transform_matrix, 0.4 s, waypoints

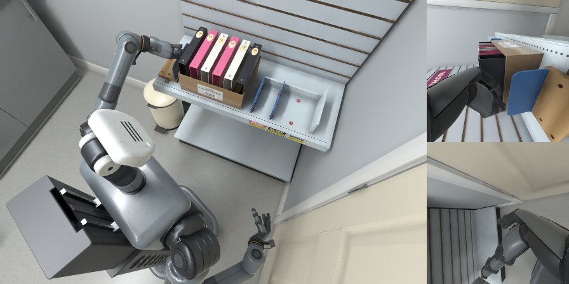R 351 -281 608, 60 78 -17, 38 -47 -80, 96, tips 17 -13 122, 29 106 123, 6 107 125, -18 107 121. L 521 466 923, 77 19 -61, -30 95 -8, 15, tips 17 -31 124, 25 -63 125, 6 -63 125, -14 -63 121. Base. Camera 89 -254 1752, 28 30 -91, 73 -68 0
right matrix: 0.702 0.383 0.600 0.351 -0.412 -0.469 0.782 -0.281 0.580 -0.796 -0.171 0.608; gripper: 0.096; thumb: 0.017 -0.013 0.122; index: 0.029 0.106 0.123; middle: 0.006 0.107 0.125; ring: -0.018 0.107 0.121
left matrix: -0.566 -0.303 0.767 0.521 -0.245 0.950 0.194 0.466 -0.787 -0.078 -0.612 0.923; gripper: 0.015; thumb: 0.017 -0.031 0.124; index: 0.025 -0.063 0.125; middle: 0.006 -0.063 0.125; ring: -0.014 -0.063 0.121
base: 0.000 0.000 0.000

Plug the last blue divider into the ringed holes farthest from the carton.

right matrix: 0.703 0.383 0.600 0.351 -0.412 -0.469 0.782 -0.281 0.580 -0.796 -0.172 0.608
left matrix: -0.566 -0.311 0.764 0.541 -0.257 0.947 0.195 0.470 -0.784 -0.086 -0.615 0.893
